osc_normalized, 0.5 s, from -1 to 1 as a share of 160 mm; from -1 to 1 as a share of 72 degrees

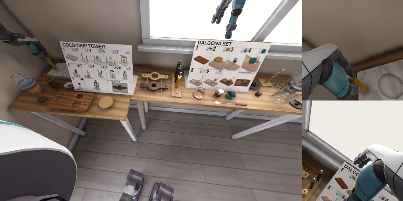R 781 -77 383, -1 1 -100, 94 34 0, 119, tips 21 -14 152, 30 130 154, 6 130 155. L 563 965 130, -1 0 -100, -86 -51 1, 8, tips 22 -38 153, 24 -75 154, 9 -56 78. Base. Camera 218 25 560, 52 19 -83, 35 -94 0

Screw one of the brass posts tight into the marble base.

[0.000, 0.000, 0.000, 0.000, 0.000, 0.000, -1.00, 0.000, 0.000, 0.000, 0.000, 0.000, 0.000, 0.000, 0.000, 0.000, 0.008, -0.005, -0.001, 0.002, -0.004, -0.339, 1.00, 0.001, -0.001, 0.003, 0.005, 0.009, 0.001, 0.000, 0.000, 0.000, 0.000, 0.000, 0.000]
